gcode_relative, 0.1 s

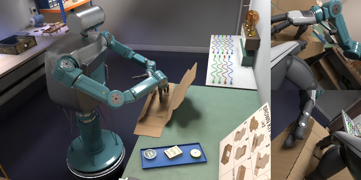R 546 93 774, 2 3 -100, 8 100 3, 96, tips 15 -12 123, 21 106 124, 4 108 125. L 383 110 835, -58 -81 -9, -81 56 18, 96, tips 16 28 116, 26 -145 95, 8 -151 106. Base. Camera 808 -1097 1582, -30 80 -52, 95 31 -8

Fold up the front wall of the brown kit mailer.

T1 G91 G1 X0.0 Y0.0 Z0.0 A0.0 B0.0 C0.0 S89.0
T2 G91 G1 X1.2 Y0.3 Z-0.9
T2 M100 (middle) -2.4 0.5 1.0
